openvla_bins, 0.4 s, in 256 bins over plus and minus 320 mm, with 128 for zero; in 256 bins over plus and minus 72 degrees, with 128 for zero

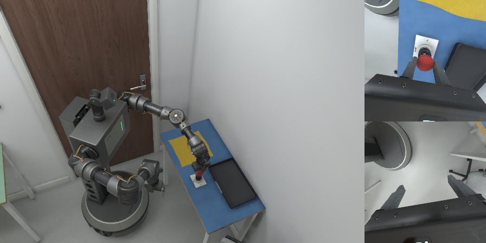R -175 428 1827, -5 64 76, 97 22 -13, 110. L 114 332 1966, -4 64 77, 92 -28 29, 41. Base. Camera 2597, 5 -64 -77

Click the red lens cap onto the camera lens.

128 128 128 128 128 128 255 127 131 131 128 128 128 73 128 128 128
